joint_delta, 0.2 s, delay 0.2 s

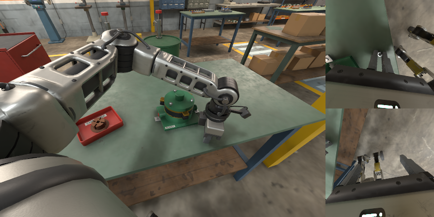R joints 118 58 -95 122 -67 98 -115, 341 -215 1067, 0 0 -100, 0 -100 0, 110. L joints 92 24 -107 97 -90 74 2, 430 68 863, 0 0 -100, -95 -32 0, 13. Torso joints 392. Base. Head 34 43. Camera 109 46 1271, 61 41 -68, 56 -83 0

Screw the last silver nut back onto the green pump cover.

L507502506504507508500487 B500500500
